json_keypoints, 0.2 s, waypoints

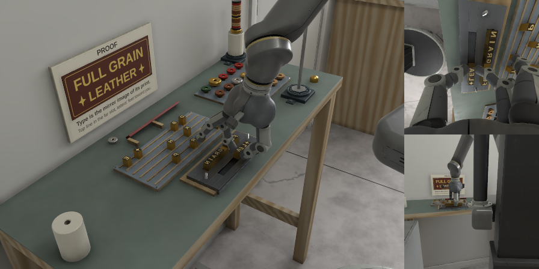R 389 329 45, 20 6 -98, 94 26 21, 11, tips 0 -18 176, 30 94 177, 0 16 178, -30 102 174. Base. Camera -170 885 631, 64 -51 -57, -64 -77 -3
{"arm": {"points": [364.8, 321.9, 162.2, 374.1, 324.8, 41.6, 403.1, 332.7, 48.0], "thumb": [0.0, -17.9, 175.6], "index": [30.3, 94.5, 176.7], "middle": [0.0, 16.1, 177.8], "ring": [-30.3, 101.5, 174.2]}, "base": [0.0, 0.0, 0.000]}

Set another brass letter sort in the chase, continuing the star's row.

{"arm": {"points": [366.9, 322.0, 161.6, 378.5, 324.9, 41.8, 397.5, 330.0, 45.4], "thumb": [0.0, -9.5, 172.4], "index": [30.3, 94.4, 176.7], "middle": [0.0, 2.1, 172.2], "ring": [-30.3, 106.8, 170.4]}}
